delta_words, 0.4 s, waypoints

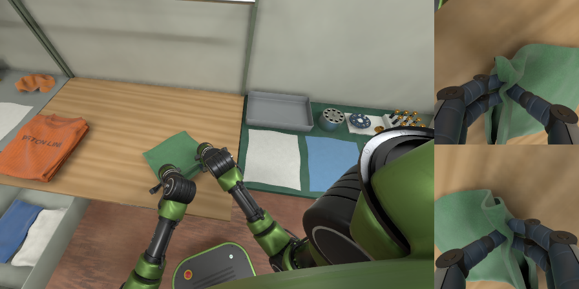R -63 737 400, -20 96 22, 40 28 -87, 0, tips 0 -8 143, 12 10 144, -12 8 144. L -178 738 318, -11 96 27, -61 -28 74, 0, tips 0 8 143, 12 -9 145, -12 -9 144. Base. Head -20 56. Camera 1602, 0 83 56, 100 0 0

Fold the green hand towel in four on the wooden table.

R left 1 up 10 away 2 tipaway 0 open 1t500512494i500490496m500491496 L left 1 up 10 away 2 close 1t500488494i500509497m500510496 B500500500 E500500
